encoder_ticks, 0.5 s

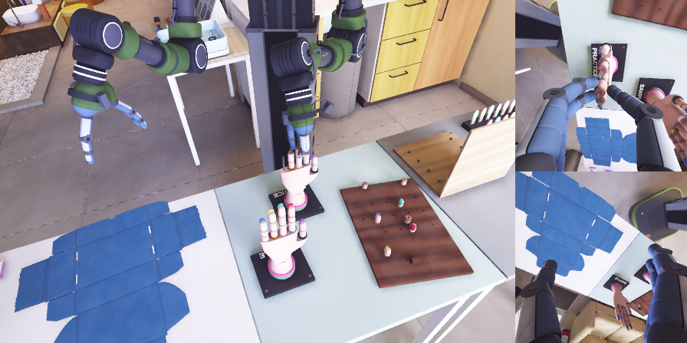R joints 3 14 115 -11 -91 -167, 565 -269 353, 0 0 -100, -94 35 0, 126, tips 0 -75 146, 12 74 147, -12 74 147. L joints -20 -9 123 -23 -90 -139, 408 138 237, -12 -5 -99, 88 45 -13, 12, tips 0 17 146, 12 -12 147, -12 -13 146. Torso joints 800. Base. Camera 1031 237 792, -67 -24 -71, -24 97 -10
2084,2211,3359,1921,1013,148,126,0,-75,146,12,74,147,-12,74,147,1826,1946,3442,1782,1024,472,12,0,17,146,12,-12,147,-12,-13,146,800,0,0,2048

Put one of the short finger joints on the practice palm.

2084,2211,3359,1921,1013,148,126,0,-75,146,12,74,147,-12,74,147,1885,1964,3497,1794,968,419,35,0,26,146,12,-26,147,-12,-25,146,800,0,0,2048
